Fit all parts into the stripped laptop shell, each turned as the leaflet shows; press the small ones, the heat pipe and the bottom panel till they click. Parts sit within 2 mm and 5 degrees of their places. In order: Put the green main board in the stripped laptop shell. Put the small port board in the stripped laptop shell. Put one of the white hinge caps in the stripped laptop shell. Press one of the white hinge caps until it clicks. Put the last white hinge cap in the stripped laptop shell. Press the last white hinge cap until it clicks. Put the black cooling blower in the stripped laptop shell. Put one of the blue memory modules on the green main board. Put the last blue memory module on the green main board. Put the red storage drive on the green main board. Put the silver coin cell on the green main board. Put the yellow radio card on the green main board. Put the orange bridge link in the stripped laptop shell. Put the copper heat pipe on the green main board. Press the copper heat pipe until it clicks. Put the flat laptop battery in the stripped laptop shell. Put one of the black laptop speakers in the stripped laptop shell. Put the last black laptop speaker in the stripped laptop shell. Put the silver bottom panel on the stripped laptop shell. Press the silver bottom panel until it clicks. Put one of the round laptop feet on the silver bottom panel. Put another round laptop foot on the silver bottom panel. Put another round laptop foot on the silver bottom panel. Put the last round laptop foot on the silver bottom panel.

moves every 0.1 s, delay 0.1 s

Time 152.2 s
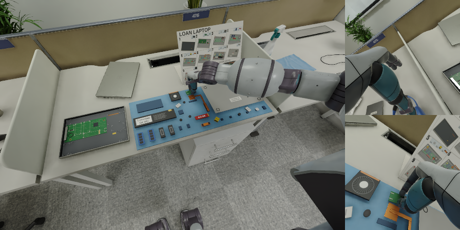C557 R526659398500600500478500597000t521544652i525572654m509556578e630574316 L321600319500600500528500404119t521513652i530370654m506370654e353604201 E483558

R484483491
R470487482500501500500
R459491476500501501500e481510512
R454495473500501501500e476513514
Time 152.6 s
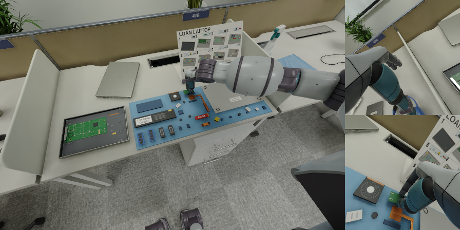C557 R518653393499600501479499598000t521544652i525572654m509556578e626576319 L321600319500600500528500404119t521513652i530370654m506370654e353604201 E483558

R451498471499501501500e472517514
R451499471499502500500e468519515
R451500471500502500500e466520514
R451501471500501501500e464520513
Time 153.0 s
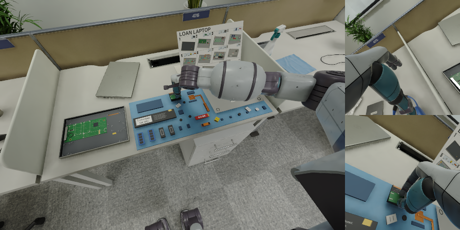C557 R497652381498600500481500598000t521544652i525572654m509556578e613583325 L321600319500600500528500404119t521513652i530370654m506370654e353604201 E483558

R451501470500501501500e462520512
R452501471e459520511
R451500471500502501500e457520510
R451500471e455520509
